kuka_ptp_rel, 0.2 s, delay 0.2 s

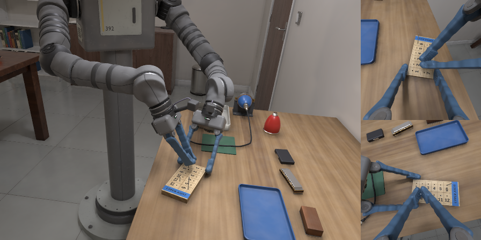R joints 65 11 -66 57 86 -72 9, 728 6 851, 32 39 -86, 77 -64 0, 0. L joints 50 18 -49 67 -137 65 -41, 718 32 823, 41 -53 -74, -79 -61 0, 74. Camera 1280 -342 1303, -78 44 -45, 46 89 6

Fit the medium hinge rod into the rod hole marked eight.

R: PTP_REL {A1 0.01, A2 -0.24, A3 0.04, A4 -0.50, A5 -0.01, A6 0.15, A7 -0.33}
L: GRIP(59.1)
